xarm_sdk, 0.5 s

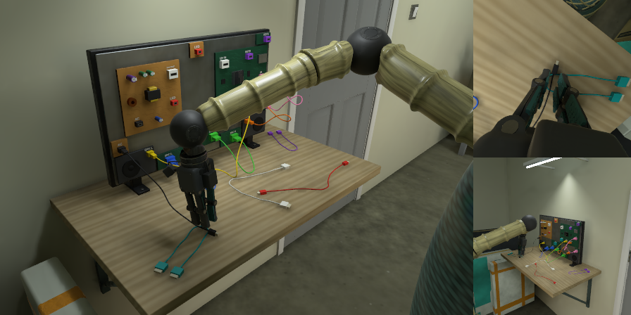R 659 188 46, -12 -6 -99, -35 94 -1, 18. Camera 14 575 589, 71 -54 -45, -60 -80 1
arm.set_servo_cartesian([659.2, 188.3, 46.4, -179.4, -7.8, -159.4])
arm.set_gripper_position(135)

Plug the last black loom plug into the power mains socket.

arm.set_servo_cartesian([658.0, 187.2, 22.2, -178.0, -8.0, -159.1])
arm.set_gripper_position(143)
